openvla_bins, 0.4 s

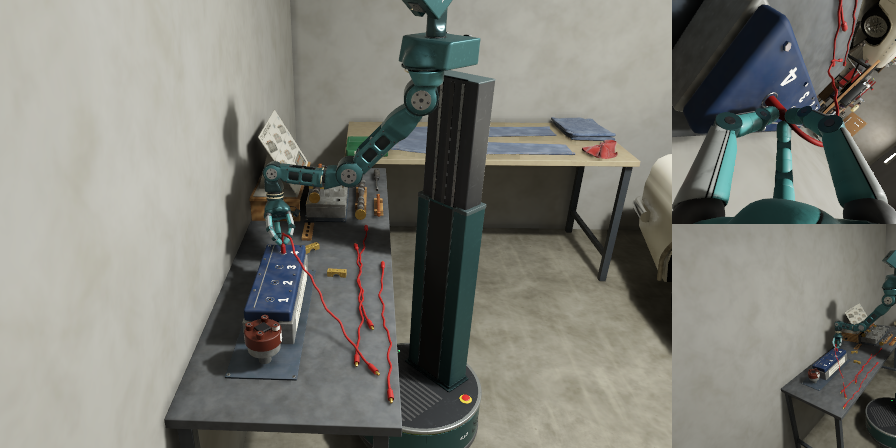R -184 59 1919, 19 91 -36, 20 -40 -90, 8, tips 0 -16 152, 9 5 152, -9 5 151. Base. Camera 1069, -1 -90 -44

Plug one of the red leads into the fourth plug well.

127 120 124 128 128 128 0 128 128 129 128 128 128 130 128 128 128 128 128
